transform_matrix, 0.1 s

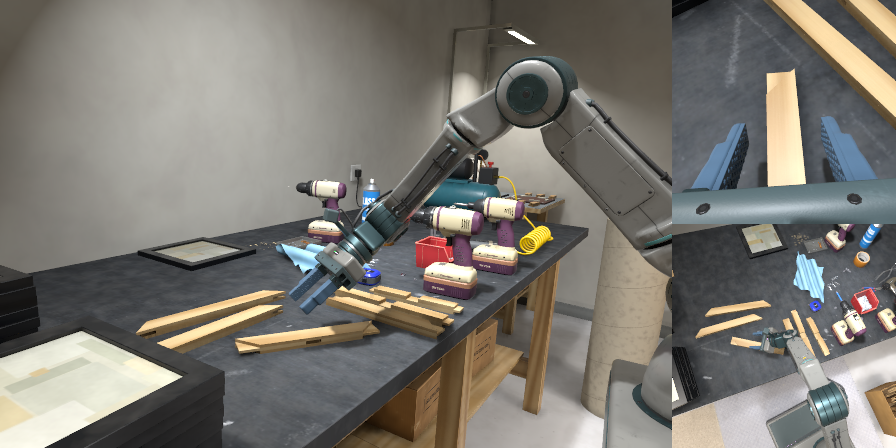R 681 93 87, 47 61 -64, 80 -60 2, 58. Base. Camera 201 787 402, 50 -84 -20, -86 -52 3
matrix: 0.374 0.801 0.467 0.681 0.523 -0.598 0.607 0.093 0.766 0.017 -0.643 0.087; gripper: 0.058
base: 0.000 0.000 0.000

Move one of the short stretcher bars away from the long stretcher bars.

matrix: 0.363 0.801 0.477 0.665 0.509 -0.599 0.619 0.071 0.781 0.018 -0.625 0.067
